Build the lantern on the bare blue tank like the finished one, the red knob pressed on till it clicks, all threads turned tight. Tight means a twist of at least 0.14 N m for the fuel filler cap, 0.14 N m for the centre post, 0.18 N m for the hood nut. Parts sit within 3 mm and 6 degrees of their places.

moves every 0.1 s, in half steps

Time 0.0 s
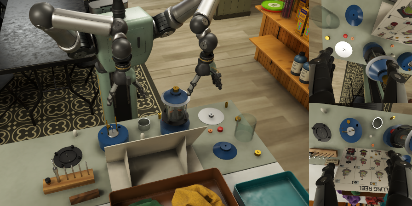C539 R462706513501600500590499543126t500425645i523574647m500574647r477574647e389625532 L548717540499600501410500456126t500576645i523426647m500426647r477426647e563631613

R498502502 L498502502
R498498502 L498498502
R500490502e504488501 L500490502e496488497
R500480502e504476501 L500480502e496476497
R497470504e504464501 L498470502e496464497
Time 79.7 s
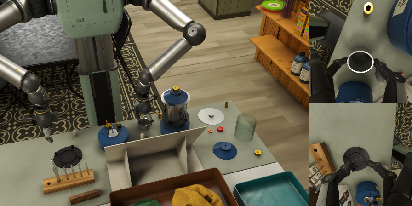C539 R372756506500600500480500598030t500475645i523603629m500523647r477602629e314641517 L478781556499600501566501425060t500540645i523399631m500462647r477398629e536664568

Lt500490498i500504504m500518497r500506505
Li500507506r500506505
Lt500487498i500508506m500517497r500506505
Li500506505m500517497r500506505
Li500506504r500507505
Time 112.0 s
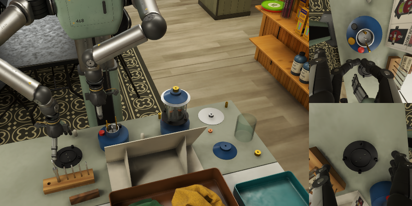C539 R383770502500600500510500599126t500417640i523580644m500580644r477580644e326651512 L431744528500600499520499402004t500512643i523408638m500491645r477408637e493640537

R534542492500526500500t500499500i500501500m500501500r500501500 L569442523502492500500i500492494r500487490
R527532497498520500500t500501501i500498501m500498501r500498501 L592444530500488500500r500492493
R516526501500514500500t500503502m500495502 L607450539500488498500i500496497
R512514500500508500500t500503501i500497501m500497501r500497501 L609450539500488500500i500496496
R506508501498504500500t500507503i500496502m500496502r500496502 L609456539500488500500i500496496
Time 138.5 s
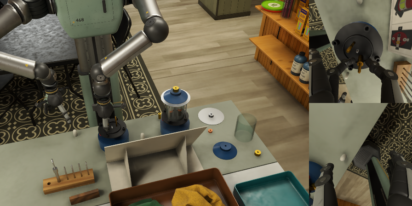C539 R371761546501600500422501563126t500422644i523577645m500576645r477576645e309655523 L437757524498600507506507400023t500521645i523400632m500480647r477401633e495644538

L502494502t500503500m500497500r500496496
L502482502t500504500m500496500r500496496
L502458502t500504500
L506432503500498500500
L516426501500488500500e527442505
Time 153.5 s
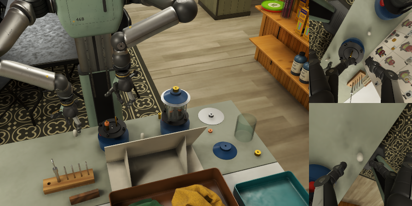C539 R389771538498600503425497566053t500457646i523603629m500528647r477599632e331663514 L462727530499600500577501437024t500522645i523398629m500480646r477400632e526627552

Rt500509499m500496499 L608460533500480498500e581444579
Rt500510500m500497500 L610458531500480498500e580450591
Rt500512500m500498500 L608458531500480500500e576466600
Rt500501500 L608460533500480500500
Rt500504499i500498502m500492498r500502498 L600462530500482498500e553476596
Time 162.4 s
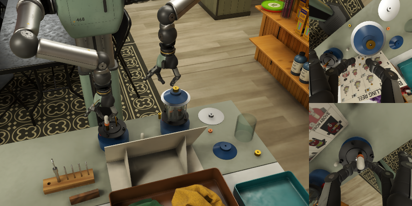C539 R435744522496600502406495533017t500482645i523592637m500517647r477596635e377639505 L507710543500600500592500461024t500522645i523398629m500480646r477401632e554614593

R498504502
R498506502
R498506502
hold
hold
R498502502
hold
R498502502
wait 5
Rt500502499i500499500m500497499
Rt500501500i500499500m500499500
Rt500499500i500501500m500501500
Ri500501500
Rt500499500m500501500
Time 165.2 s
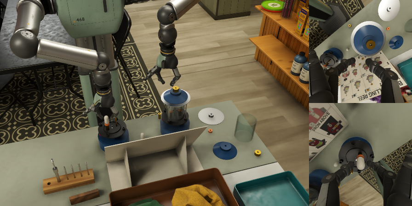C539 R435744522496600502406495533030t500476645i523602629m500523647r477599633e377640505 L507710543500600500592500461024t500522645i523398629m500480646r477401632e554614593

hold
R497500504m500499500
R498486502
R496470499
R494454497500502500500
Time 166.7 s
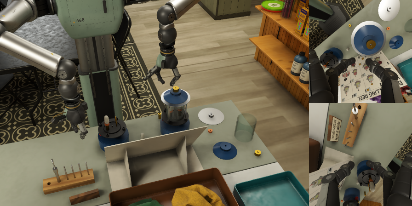C539 R413732486498600503432497573029t500476645i523602629m500522647r477598633e350629504 L507710543500600500592500461024t500522645i523398629m500480646r477401632e554614593

R436512400496540499500e481502502
R436512400498538500500
R437512402498536500500
R443512414496534501500
R453508428496530501500
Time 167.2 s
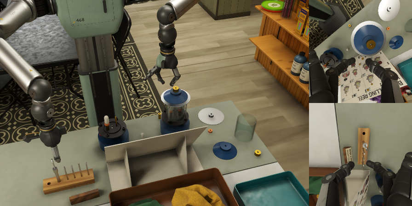C539 R394735457500600501465499594029t500476645i523602629m500522647r477598633e348632504 L507710543500600500592500461024t500522645i523398629m500480646r477401632e554614593

R465506448498522500500
R478504467498512500500
R489502484498506500500
R493502493
R496502499500502500500
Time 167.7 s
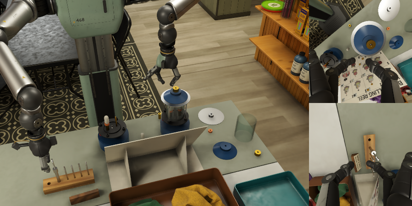C539 R389736448500600500476500597029t500476645i523602629m500522647r477598633e350635504 L507710543500600500592500461024t500522645i523398629m500480646r477401632e554614593

hold
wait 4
R499500504
hold
hold
hold
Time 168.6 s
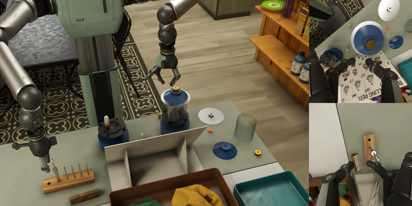C539 R388736448500600500477500597029t500476645i523602629m500522647r477598633e350635504 L507710543500600500592500461024t500522645i523398629m500480646r477401632e554614593

B496503500
B485511501
B472520501
R503492515498500502500 B464526501
B463527501
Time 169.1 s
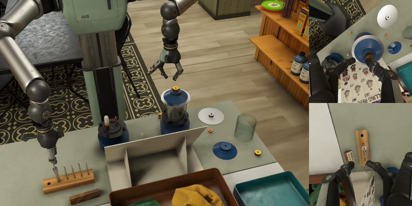C539 R394736462500600500477500597029t500476645i523602629m500522647r477598633e354634515 L512709557500600500592500461024t500522645i523398629m500480646r477401632e559614605

R502496509 B470522501
B483512501
hold
hold
hold
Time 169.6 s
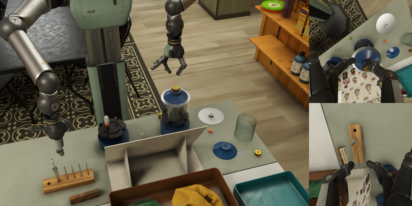C539 R396737468500600501477499597029t500476645i523602629m500522647r477598633e359635525 L515710563500600500592500462024t500522645i523398629m500480646r477401632e562614614

hold
hold
hold
hold
hold
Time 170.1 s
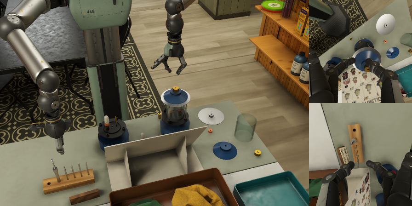C539 R397735470499600500476500597029t500476645i523602629m500522647r477598633e358634525 L516709566500600499592500462024t500522645i523398629m500480646r477401632e562614615

hold
L496502497500498500500
R497500504 L493504505498492500500
L490510510498482502500
L483522513495464503500
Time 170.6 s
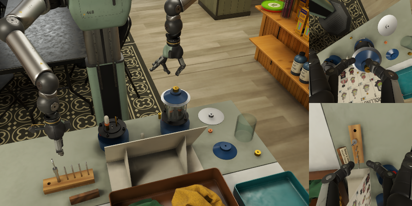C539 R397736469500600500477500597029t500476645i523602629m500522647r477598633e358634525 L514711565500600499596500471024t500522645i523398629m500480646r477401632e562615615

L475534514493448505500
L469544514491436504500
L467550514491428502500e498520479
L462556515491426502500e489520463
L462564517489428502500e486526457
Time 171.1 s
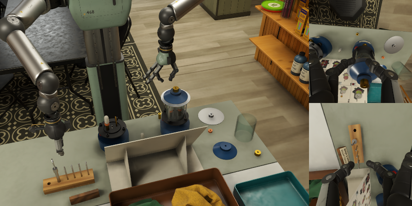C539 R397736469499600500476500597029t500476645i523602629m500522647r477598633e358634525 L507722568501600492596502527024t500522645i523398629m500480646r477401632e562621610

L466572518490432500500
L469582514492436498500
L471594511492444498500
L476602510494452499500
L482600509496464499500e473564458
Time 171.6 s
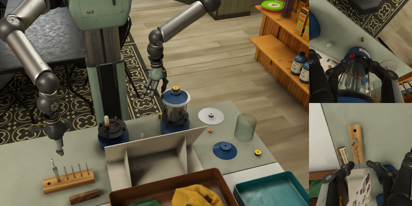C539 R397736469500600500477500597029t500476645i523602629m500522647r477598633e358634525 L499748571510599487565503576024t500522645i523398629m500480646r477401632e554637594

L487586506496476499500e478566479
L493566505496484499500e490562500
L497544506
L499524504498496502500
L498512502
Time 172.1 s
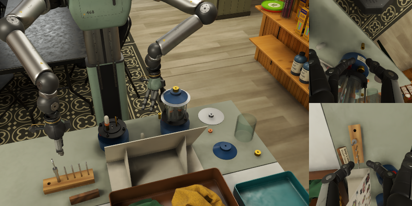C539 R397736469500600500477500597029t500476645i523602629m500522647r477598633e358634525 L497761572512598486557505582024t500522645i523398630m500480646r477401632e551650592

L500506500500500500500
hold
hold
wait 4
L499502504
L501502504
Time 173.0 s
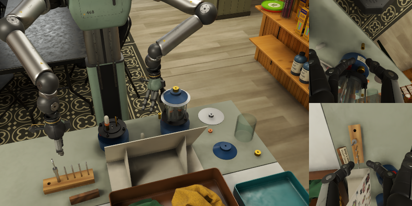C539 R397736469500600500477500597029t500476645i523602629m500522647r477598633e358634525 L497762572511598486557505582024t500522645i523398630m500480646r477401632e551651592

hold
hold
hold
L502508502
L504520503
L504538503498498500500
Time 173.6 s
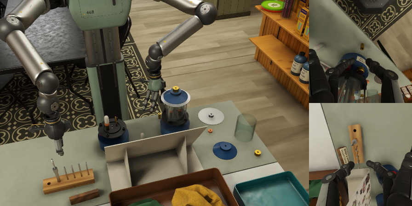C539 R397736469500600500477500597029t500476645i523602629m500522647r477598633e358634525 L498764572512598486557505582024t500522645i523398630m500480646r477401632e551652593

L500552502
L498550502
L500540502
L500526502
L498514502
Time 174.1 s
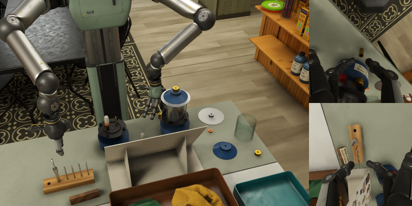C539 R397736469500600500477500597029t500476645i523602629m500522647r477598633e358634525 L498774573512598486557505582024t500522645i523398630m500480646r477401632e550659593

L498506500
hold
L500502502
hold
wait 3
L500510502
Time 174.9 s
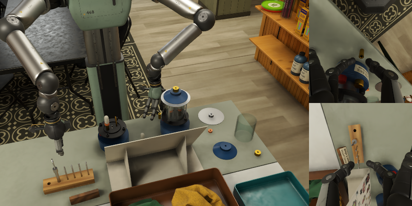C539 R397736469500600500477500597029t500476645i523602629m500522647r477598633e358634525 L498775573512598486557505582024t500522645i523398630m500480646r477401632e549659593

L498522500
L498532500e498526512
L500536502
L502528502
L500516500
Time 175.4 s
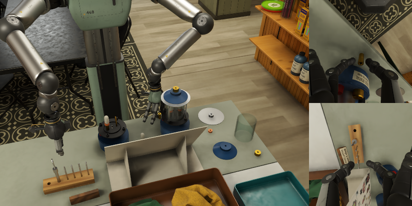C539 R397736469500600500476500597029t500476645i523602629m500522647r477598633e358634525 L498782573512598486557505582024t500522645i523398630m500480646r477401632e548665595

hold
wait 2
Lt500496500m500503501r500497497
Lt500495500m500504501
Lt500495500m500505500
Lt500495500m500506500
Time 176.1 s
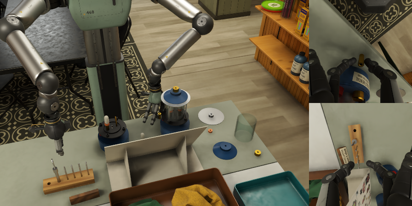C539 R397736469500600500477500597029t500476645i523602629m500522647r477598633e358634525 L498783572512598486557505582018t500518645i523398630m500483647r477401633e548665595

Lt500495500m500506500
Lt500495500m500506500
Lt500498499m500504498
Lt500495498i500503502m500508496r500499499
Lt500495497i500506505r500502502
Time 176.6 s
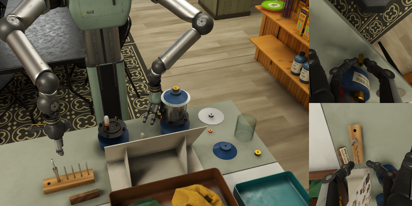C539 R397736469500600500477500597029t500476645i523602629m500522647r477598633e358634525 L498783572512598486557505582012t500516646i523398630m500486647r477401633e548665595

Lt500493497i500507505m500509496r500504503
Li500506505m500509497r500504503
Li500506505r500504503
Li500507504r500505503
L498494502
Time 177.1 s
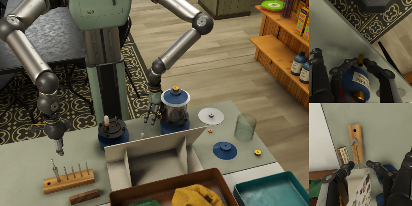C539 R397736469500600500476500597029t500476645i523602629m500522647r477598633e358634525 L498783572512598486557505582010t500515645i523407637m500487647r477407637e548665595

L500480502
L494462501500504500500i500507504r500505503
L484446501500508500500i500504503r500506503
L464436499500518500500
L436430492500532498500i500503502r500504502e472466446
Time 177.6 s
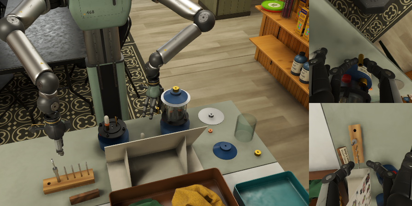C539 R397736469499600500477500597029t500476645i523602629m500522647r477598633e358634525 L494771572510598485562506578010t500515645i523415642m500487647r477416642e549660594

L418432482500542498500e451466427
L412436473500546498500e445466426
L413442467500550498500e440464431
L416446461500552498500e441460438
L418446452500552500500e445456447
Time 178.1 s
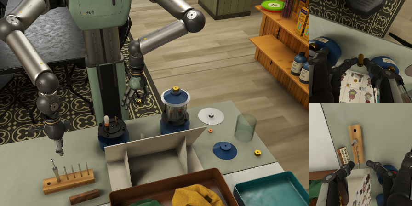C539 R397736469500600500477500597029t500476645i523602629m500522647r477598633e358634525 L471754563504598482590505544010t500515645i523417643m500487647r477417643e534652575

L425448445500552500500
L433446436500554500500
L439446427500554500500
L444450420500552500500
L451454415500552500500
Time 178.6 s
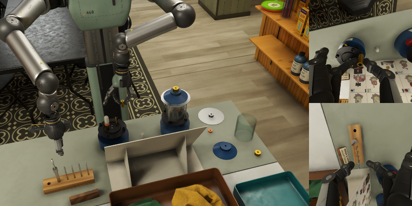C539 R397736469500600500477500597029t500476645i523602629m500522647r477598633e358634525 L453739544495598483600505496010t500515645i523417643m500487647r477417643e523641566

L463468419500546500500e469462482
L472488432498536500500
L483506452498526500500
L492522476498514502500
L501526494
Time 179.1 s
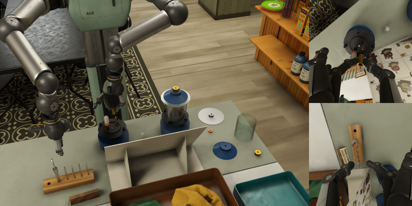C539 R396736469500600500477500597029t500476645i523602629m500522647r477598633e358635525 L445737528490598485594505467010t500515645i523417643m500487647r477417643e516637563

L502520500
L502510502500500500500
hold
hold
hold
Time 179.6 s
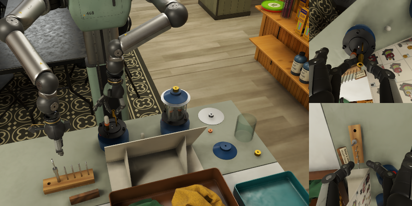C539 R397736469500600500477500597029t500476645i523602629m500522647r477598633e358635525 L446740528490598485594505466010t500515645i523417643m500487647r477417643e515639563

hold
hold
hold
hold
L503500505
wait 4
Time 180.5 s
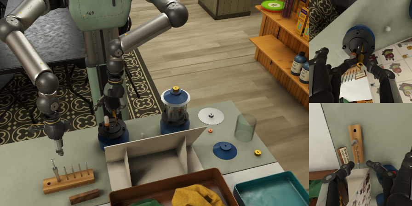C539 R397736469500600500477500597029t500476645i523602629m500522647r477598633e358635525 L446740528490598485594505467010t500515645i523417643m500487647r477417643e516639563

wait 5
L503504505
L504504509
L504506509502500502500
L504508509
L505510507
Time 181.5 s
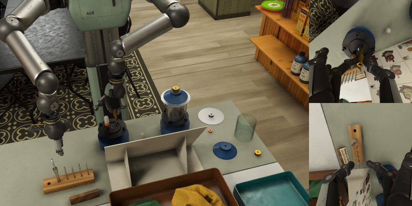C539 R397736469500600500477500597029t500476645i523602629m500522647r477598633e358635525 L447741530489598486594506467010t500515645i523417643m500487647r477417643e517640564

L503510505
L502510502
L500510502
L499510504
hold
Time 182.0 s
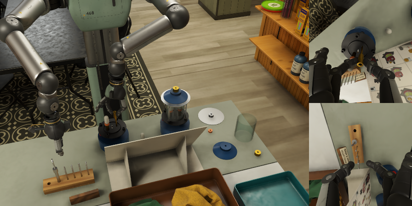C539 R397736469500600500477500597029t500476645i523602629m500522647r477598633e358635525 L447743530489598486594506467010t500515645i523417643m500487647r477417643e517642564

L502504502
hold
hold
hold
L502510502
L502522502
